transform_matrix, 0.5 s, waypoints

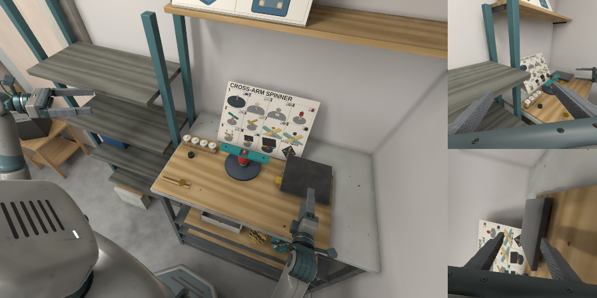R 607 -340 96, 97 14 -19, -19 -2 -98, 80. L 449 498 343, 74 -64 -20, -63 -76 13, 128. Camera 119 -234 851, 56 29 -77, 48 -88 2
right matrix: 0.138 -0.189 0.972 0.607 -0.990 -0.024 0.136 -0.340 -0.002 -0.982 -0.191 0.096; gripper: 0.080
left matrix: 0.240 -0.632 0.737 0.449 -0.031 -0.764 -0.645 0.498 0.970 0.132 -0.203 0.343; gripper: 0.128

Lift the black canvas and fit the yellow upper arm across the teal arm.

right matrix: 0.145 -0.187 0.972 0.642 -0.989 -0.036 0.141 -0.335 0.009 -0.982 -0.190 0.070
left matrix: 0.240 -0.632 0.737 0.449 -0.032 -0.764 -0.644 0.497 0.970 0.131 -0.203 0.343
